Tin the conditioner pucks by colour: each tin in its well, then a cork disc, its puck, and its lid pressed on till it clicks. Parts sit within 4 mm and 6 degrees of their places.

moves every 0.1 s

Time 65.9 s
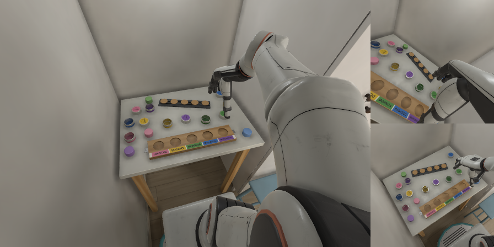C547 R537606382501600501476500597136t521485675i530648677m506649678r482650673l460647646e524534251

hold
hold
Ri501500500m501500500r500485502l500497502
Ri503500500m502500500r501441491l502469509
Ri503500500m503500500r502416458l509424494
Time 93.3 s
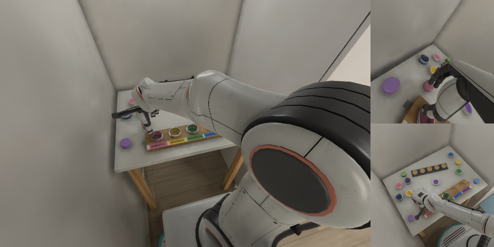C547 R453638380501600499458501591063t521524677i534609678m509609678r486558592l470556584e528531276

R460500536501488501500r500499502
R460499535501488502500
R460499536501489502500
R461499535501489502500
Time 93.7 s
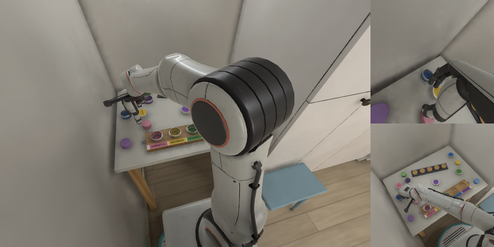C547 R436638395502600499443501582063t521524677i534609678m509609678r486557594l469556584e515535294

R463502533501489502500
R469505529501491502500
R477506521501493502500
R487506512501496502500
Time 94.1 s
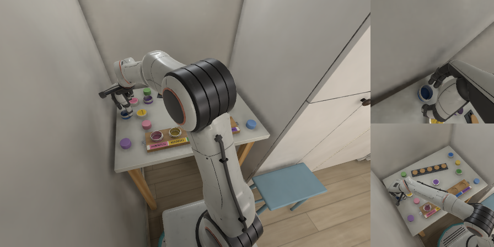C547 R422640407502600499432502573063t521524677i534609678m509609678r486557594l469556584e505542308

R495503505
hold
hold
hold
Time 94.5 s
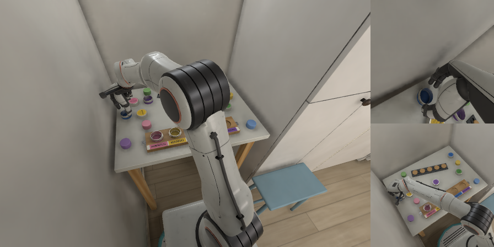C547 R420641409500600500431500572063t521524677i534609678m509609678r486557594l469556584e504543309

R501499500
hold
R501503499t500506500i500493500m500494500
R501511499t500511500i500488500m500489500
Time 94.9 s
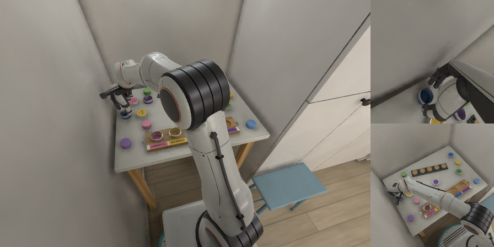C547 R420643409500600500431500572057t521527677i534605678m509606678r486557594l469556584e504543310

R501514499t501504500i500498500m500499500
R501512499t501507499i499497499m500497499r500500497l501500497
R502506499t500499500i500498500m500496500r499500500l501500500
Rt500502500i500494500m500497500
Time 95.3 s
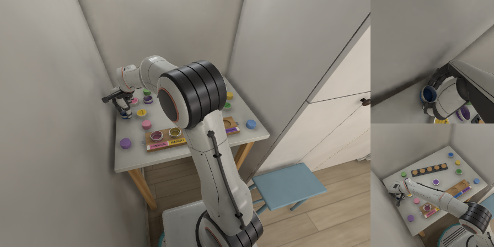C547 R420647409500600500431500572050t521530677i534602678m509601678r486557592l470555583e503544311

Rt500506499i500493499m500497500r500500499l500500499
Rt501511498i499493499m500497499r500500496l501500496
hold
R503496498i499494499r500500496l501501496
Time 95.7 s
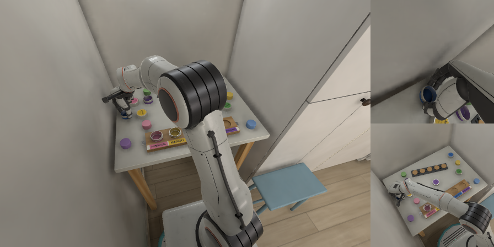C547 R420647409500600500431500572048t521531677i534601679m509600678r486557589l470556580e503544311

R507487498r500501496l501501496
R516476496500501500500r500501496
R529469493500503500500r500501496l500501497
R541475491500504500500m500497499r500501496l500501497
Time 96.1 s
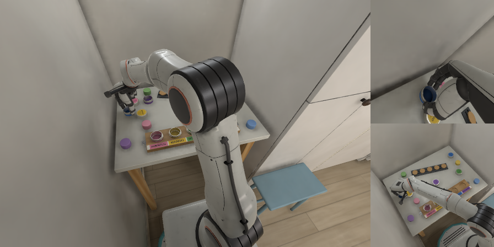C547 R427639407500600500432499574048t521531677i534601679m509600678r486558585l470557576e508540305

R549487490499504500500
R551497489499504500500r500501497l500501497
R552500488499504499500
R552499488499504499500r499502498l500501498
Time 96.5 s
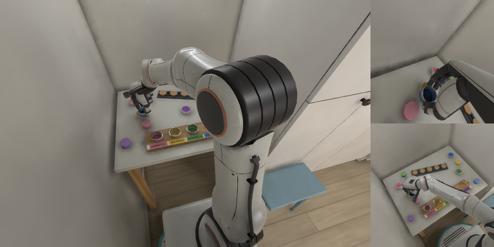C547 R450636402499600500438499578048t521531677i534601679m509600678r486559581l469558573e519534295

R553499488499505499500
R553499489500505499500
R552500489500504499500
R553500488499504499500
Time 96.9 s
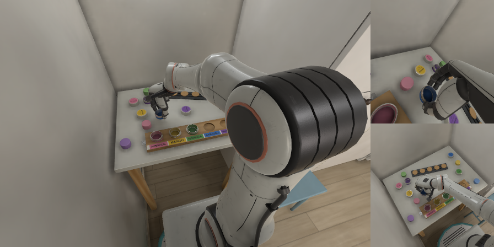C547 R473635397498600501443498582048t521531677i534601679m509600678r486560580l469559572e526531284

R552500488499505498500
R552500489499505498500
R553500489499504499500
R553500489499504499500
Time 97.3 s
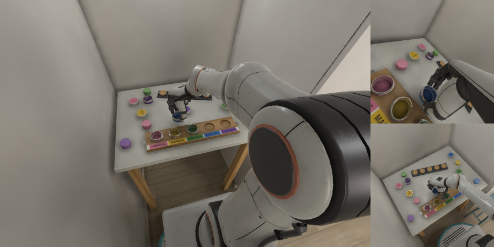C547 R495635392499600501449499586048t521531677i534601679m509600678r486560580l469559572e530531273

R553499489499505499500
R552500489499505498500
R552500489499504498500
R550502489499504499500
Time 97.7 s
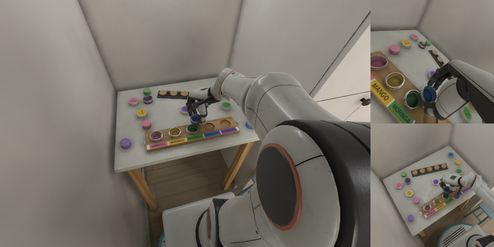C547 R517635387499600501455499589048t521531677i534601679m509600678r486560580l469559572e529531266

R545506490499504499500
R536510492499503498500
R524510495499502498500
R513507498
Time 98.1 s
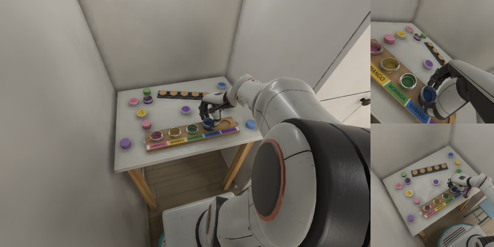C547 R531639384499600500459500591048t521531677i534601679m509600678r486560580l469559572e528531265

R506503499
hold
R500500500
hold
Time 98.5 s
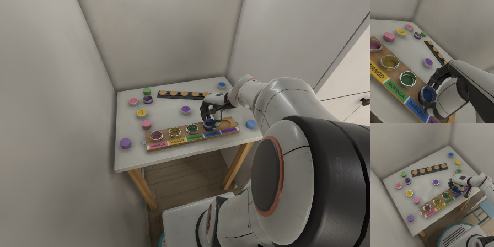C547 R531640384500600500459500591048t521531677i534601679m509600678r486560580l469559572e528531265

hold
R501501500
R501504500
R501507500
R501509499t500507499i499495499r500501499
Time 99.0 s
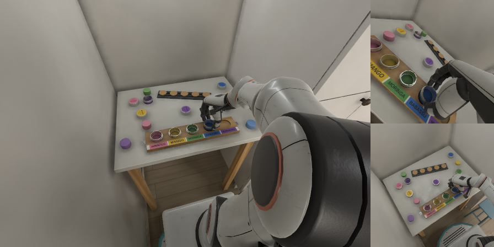C547 R531641384500600499459501591048t521531677i534601679m509600678r486560580l469559572e528531267

R500508499t500502500i500498500m500499500
R500506499t500499500i500501500m500501500r500499500
R500503500t500499500i500502500m500502500r500499500
Rt500498500i500502500m500502500
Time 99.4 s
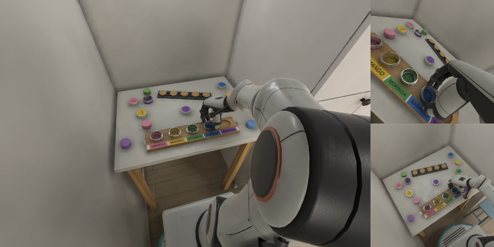C547 R532644384500600500459500591051t521529677i534602679m509601678r486560580l469559572e528531268

Rt500498500i500503500m500503500
Rt500496500i500504500m500504500
Rt501498500i500504500r500500502l500499502
R500498500i500502500r500499505l500499504
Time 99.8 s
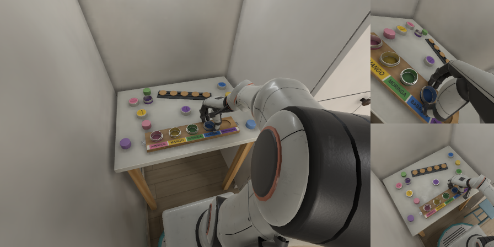C547 R532644384500600500459500591059t521526677i534607679m509606678r486560580l469559572e529531268

R500490500t500497500i500503500m500504500l500498504
R498483501m500503500r500498509l501498508
R490484505500501500500t500498500i499502499l501499505
R481491512500502500500r500499506l501500504
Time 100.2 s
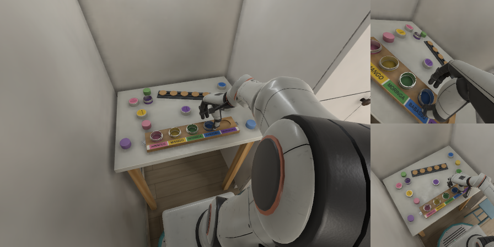C547 R531640385500600500459500591064t521524677i534609679m509609678r486557588l469556579e528531266

R469496520500502500500r500500503l501500502
R459499526500502500500r500500503l500500502
R455499529501502500500l500500502
R455499529501503501500l500500502
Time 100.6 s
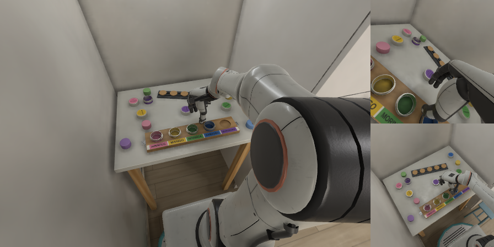C547 R514638396501600499463501593064t521524677i533610678m509609678r486557593l469556583e530531274

R454499529501503501500
R454499529501503501500l501499501
R453499529
R453499529501502501500
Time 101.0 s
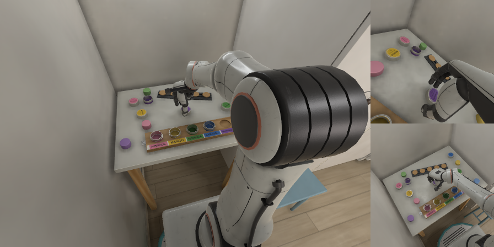C547 R494638409501600499466502594064t521524677i533610678m509609678r486557594l470555584e527532287

R454499529502503501500
R454499529502503501500
R454499529501503501500
R455500529501503501500
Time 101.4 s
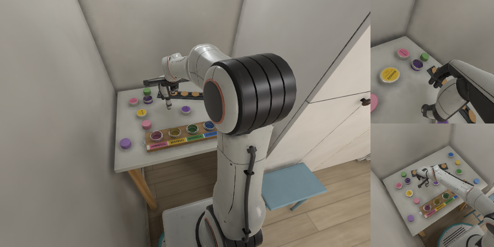C547 R474638422500600499471501596064t521524677i533610678m509609678r486557594l470555584e520536301

R455500529502503501500
R456500528
R459501526501502500500
R464504524501503500500
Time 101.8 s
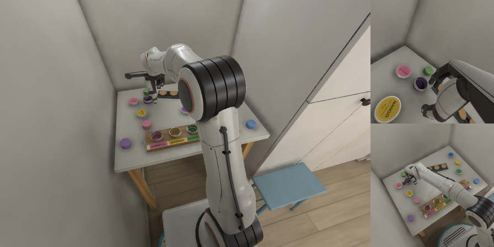C547 R454638434501600499474501597064t521524677i533610678m509609678r486557594l470555584e510544315

R474507517
R485507510
R495504504
R500501501
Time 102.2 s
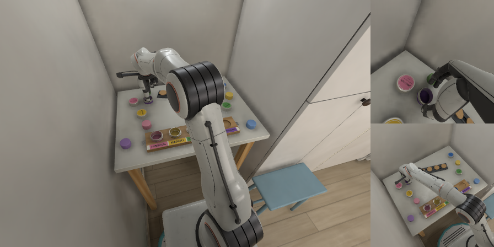C547 R446641440501600499476501597064t521524677i533610678m509609678r486557594l470555584e505549321

hold
hold
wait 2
R502498499
hold
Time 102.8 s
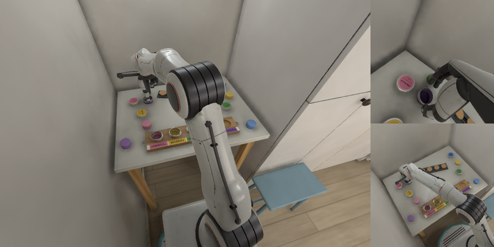C547 R446641440500600500476500597064t521524677i533610678m509609678r486557594l470555584e505549320

hold
hold
R501507499t500506500i500495500m500494500
R500514498t500512500i500490500m500489500
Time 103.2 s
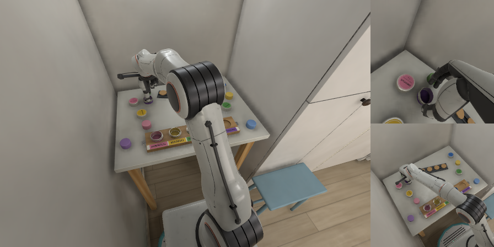C547 R446643440500600500476500597058t521527677i533607678m509606678r486557594l470555584e505549321

R500515498i500489500m500490500
R501509499t500503499i500499500m500499499r500500499
R501504499t501506499i500499500m500499499r500501496l500501497
R501504499t501510498i500498499m500497499r500500496l501500496
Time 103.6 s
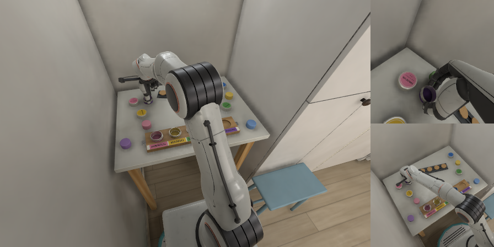C547 R446647440500600500476500597049t521532676i534603678m509601677r486557591l470556583e505550322

Ri500496499r500500496l501501496
Ri499495499m500495499r500500496l501501496
R502499499r500500496
R505490497r500501496l500501497
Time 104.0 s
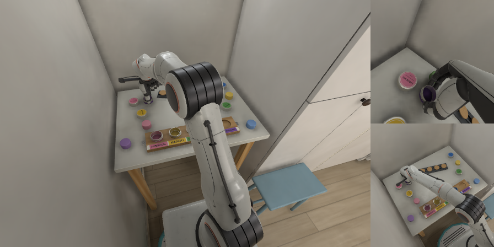C547 R446647440500600500476500597048t521532676i533603678m509601678r486557587l470557578e505550322

R510480495r500501496l500501497
R522471489
R535472484m500496499r499501496l500501497
R545481480
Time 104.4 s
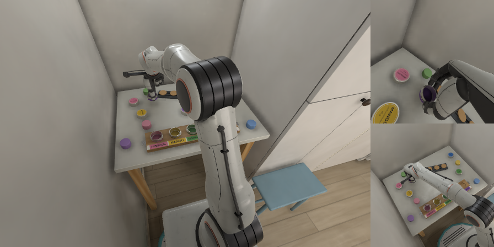C547 R457636434500600501476499597048t521532676i533603678m509601678r486558582l470558574e510543314

R549493477
R550499476r500502498l500501498
R550500476
R550500477
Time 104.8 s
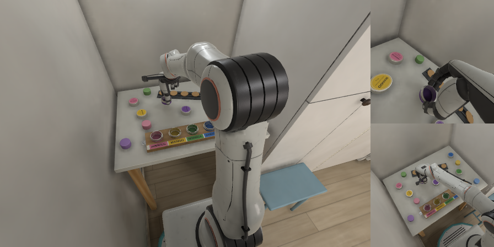C547 R478636424500600501476499597048t521532676i533603678m509601678r486560580l469559572e520536302

R550499477499500500500
R550499476
R550499476
R549500476
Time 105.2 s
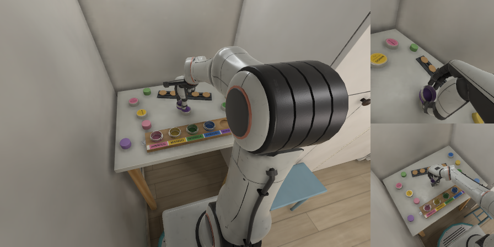C547 R500635414499600501476499597048t521532676i533603678m509601678r486560580l469559572e527532290

R549500477
R550499477
R550499477
R550500476
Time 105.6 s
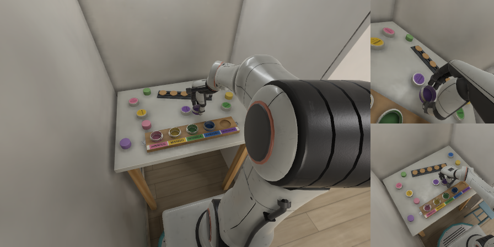C547 R521635404499600501476499597048t521532676i533603678m509601678r486560580l469559572e530531279

R550500476
R550499477
R549500478
R546504479
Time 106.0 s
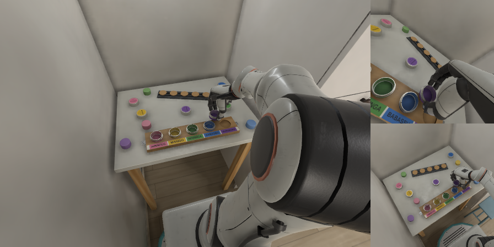C547 R539635395499600501476499597048t521532676i533603678m509601678r486560580l469559572e529531272

R540508481
R529510487
R518509492
R509506496
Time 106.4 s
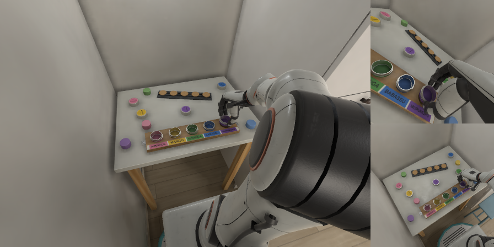C547 R552639389499600500476499597048t521532676i533603678m509601678r486560580l469559572e529531272

hold
R500500500500501500500
hold
hold
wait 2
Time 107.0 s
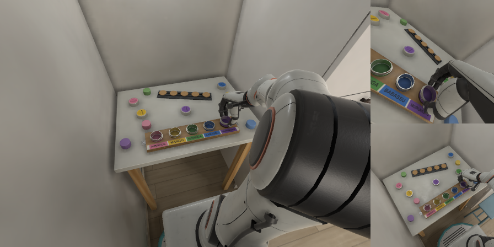C547 R553640388500600500477500597048t521532676i533603678m509601678r486560580l469559572e529531272

hold
R499500500
hold
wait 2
R501501500
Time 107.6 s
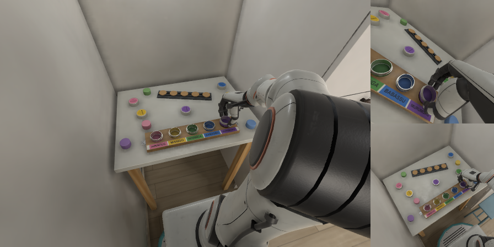C547 R553640389500600500477500597048t521532676i533603678m509601678r486560580l469559572e529531272

R502503501
R501506500
R500508500t500507499i500496500m500497500
R500507499t500502500i500499500m500499500
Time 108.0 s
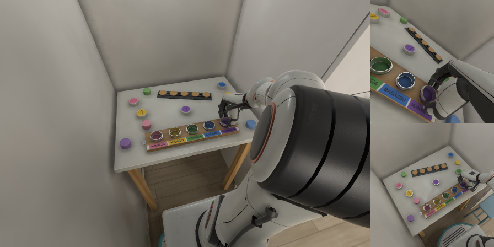C547 R553643389500600500477500597048t521532676i533603678m509601678r486560580l469559572e530531274

R500505500t500499500i500501500m500501500
Rt500499500i500501500
Rt500498500i500502500m500502500
R500500499t500498500i500503500m500503500
R500500499t500498500
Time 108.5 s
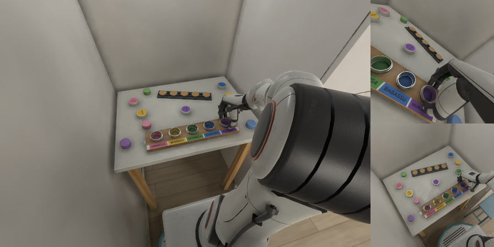C547 R553644389500600500477500597054t521529677i533606678m509604678r486560580l469559572e530531275

Rt500497500i500501500m500503500r500498503l500499502
Ri500499500r500497509l501497508
R500495500t500502500i500499500m500499500r500497514l501496512
R500486500t501507499i500498499m500496499r500499509l501498508
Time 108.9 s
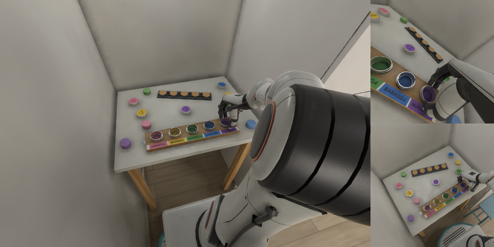C547 R553643389500600500477500597055t521529677i533606678m509605678r486557591l470556582e530531274

R499483503t500502500i500498500m500498500r500500505l501499505
R497487510500501500500t500502500m500499500
R493494522500503500500t500497500
R488498537500505500500t500498500i500499500
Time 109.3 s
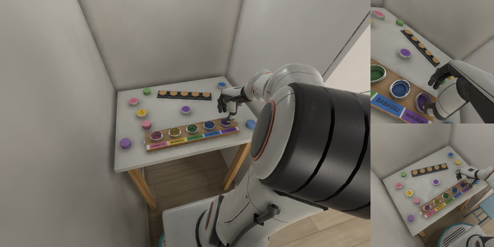C547 R551638396500600500480500598052t522530676i533604678m509603678r486557594l470555585e530531275

R485500546500506500500
R484500550500507499500
R483499551501508499500
R482499552502508500500
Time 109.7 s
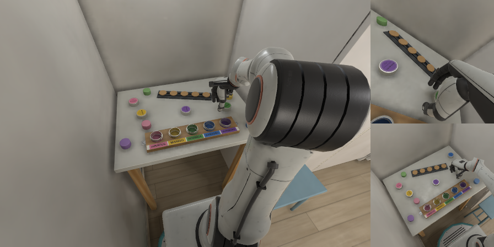C547 R544638418500600499490501600053t521530676i533603678m509603678r486557594l470555585e534533291

R483499553502508500500
R483499553501507500500
R483502550502507500500
R485507546502507500500
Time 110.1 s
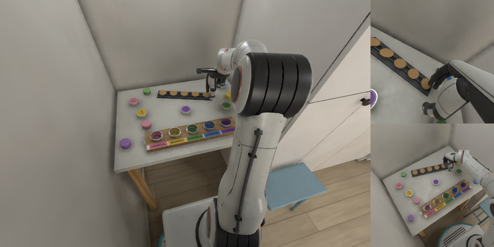C547 R537639440500600498501502600053t521530676i533603678m509603678r486557594l470555585e533538309

R488510536502505500500
R492511524502503499500
R496507512502502499500
R499502504
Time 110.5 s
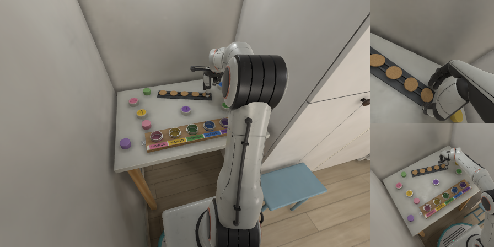C547 R535643450501600499506501600053t521530676i533603678m509603678r486557594l470555585e532544319

hold
hold
hold
hold
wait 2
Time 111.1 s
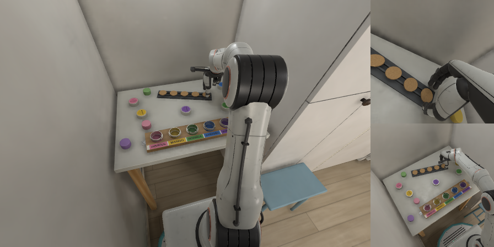C547 R535643450501600500506500600053t521530676i533603678m509603678r486557594l470555585e532544319

R501506499
R501513499t500502500i500498500m500497500
R501513499t500508500i500492500m500495500
R500507500t500509500i500496500m500495500
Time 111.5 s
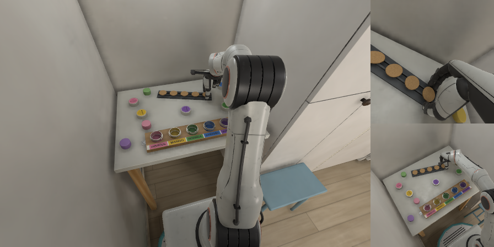C547 R535647450500600500506500600047t522532676i533601678m509600678r486557594l470555585e532544320

R500503499t500504500i500495500m500495500
Rt500498500i500501500m500495500
Rt500502500i500498500m500499500l500500499
Rt501507499i500496499m500499499r500501496l500501497
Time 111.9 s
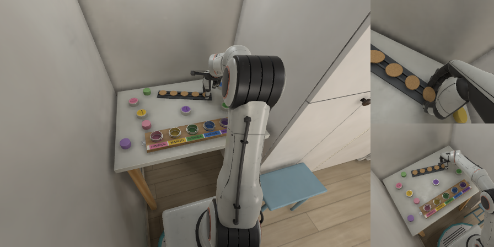C547 R535648450500600500506500600043t521534677i534598678m509596678r486557594l470555585e532545321

R500499499t501509498r500500496l501500496
R500491499t501508498i499495499m500497499r500500496l501501496
R501481497r500500496l501501496
R504475489500499500500r500500496l501501496
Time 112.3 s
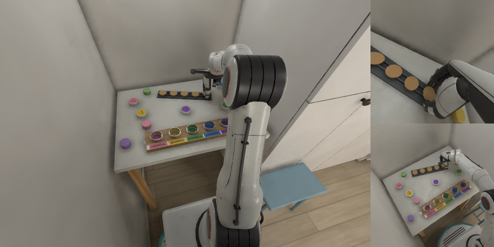C547 R535646450501600500506500600040t522536676i534598678m509597678r486557589l470556580e532544319

R507476478500497500500r500501496
R510485465500496501500t500507499r499501496l500501497
R513494455500495501500
R515499450499494500500r499501496l500501497
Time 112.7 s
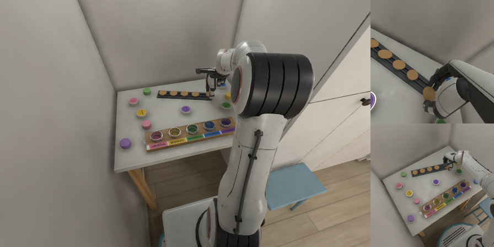C547 R539638436500600501500499600040t521536676i533598678m509597678r486558584l470558576e533537306

R515500450499494500500
R516500448499494501500r500501497l500501498
R516499448499493501500
R515499449499493500500r500502499l500501499
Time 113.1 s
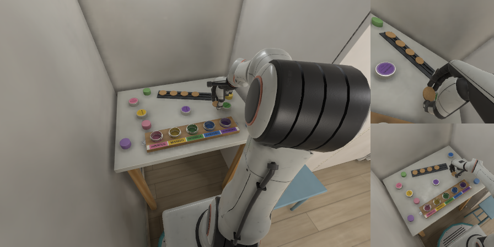C547 R545638414500600502491498600040t521536676i533598678m509597678r486559580l469559573e533532288

R515500449498494500500
R514500453498494500500
R512500458498495500500r499502499
R509501470498496500500
